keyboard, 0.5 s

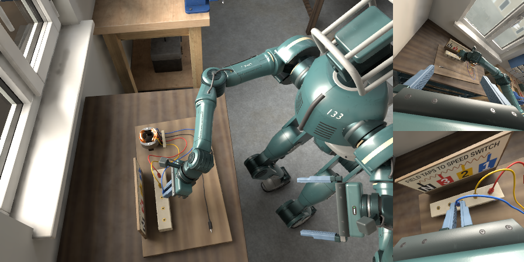R -145 962 362, -58 80 -15, -10 12 99, 10. L 222 701 223, -85 48 22, -1 -43 90, 110. Base. Camera 1062, -4 85 53, 100 5 0

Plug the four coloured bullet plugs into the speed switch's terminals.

R> a11 f6 w1 i6 q3 l1 x10
